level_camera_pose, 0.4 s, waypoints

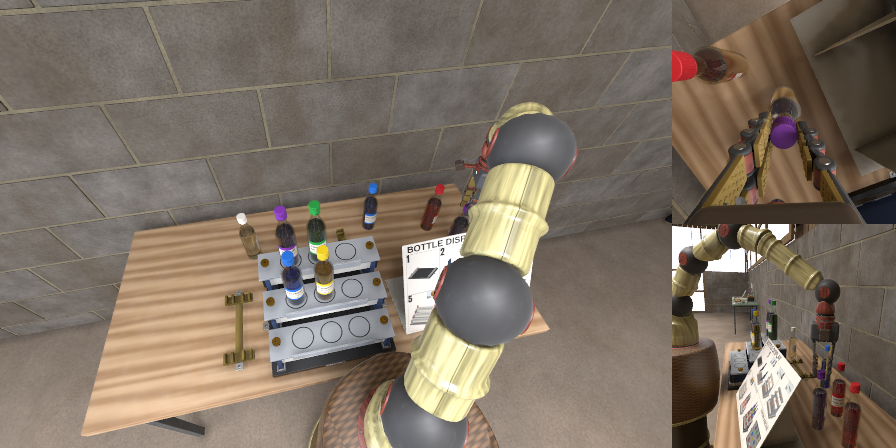R 444 754 689, 0 100 0, -20 0 -98, 27. Base. Camera 1716, 0 77 63, 100 0 0
R611688422500600500480500402027 B500500500

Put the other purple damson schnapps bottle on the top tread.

R604668419500600500493500400016
